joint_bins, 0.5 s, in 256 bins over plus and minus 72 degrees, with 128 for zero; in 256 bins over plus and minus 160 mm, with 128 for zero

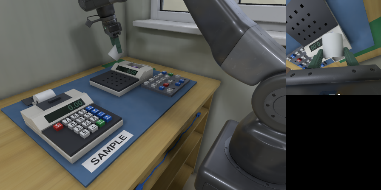R joints 4 59 42 -13 84 -66, 723 -159 156, -10 -21 -97, 90 -43 0, 55. Torso joints 414. Base. Camera 113 409 377, 54 -68 -50, -78 -62 1

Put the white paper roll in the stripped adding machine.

146 118 142 157 110 148 105 128 128 128 128
